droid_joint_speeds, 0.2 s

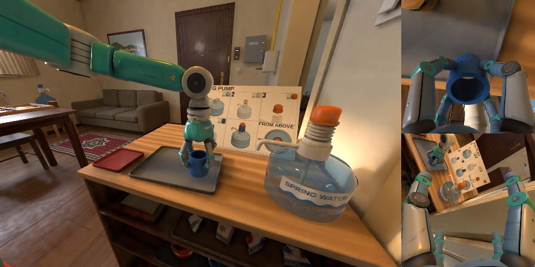R joints 20 107 52 139 -53 60 -61, 252 -195 523, 63 60 -50, 73 -68 10, 126, tips 0 -73 123, 72 0 123, 0 72 123, -72 0 123. L joints 66 60 -74 110 -101 79 44, 425 253 70, -1 0 -100, 94 -34 -1, 54, tips 0 33 123, 33 0 123, 0 -34 123, -34 0 123. Torso joints 400. Head 35 22. Camera 153 54 290, 76 54 -37, 58 -82 0

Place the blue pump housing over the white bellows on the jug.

[0.00, -0.01, 0.00, 0.00, 0.00, 0.01, 0.00, 0.00, 0.000, 0.000, 0.000, 0.000, 0.000, 0.000, 0.000, 0.000, 0.000, 0.000, 0.000, 0.000, 0.14, -0.03, 0.12, 0.02, 0.15, 0.18, 0.59, 0.69, 0.000, 0.000, 0.000, 0.000, 0.000, 0.000, 0.000, 0.000, 0.000, 0.000, 0.000, 0.000, 0.000, 0.00, 0.00]
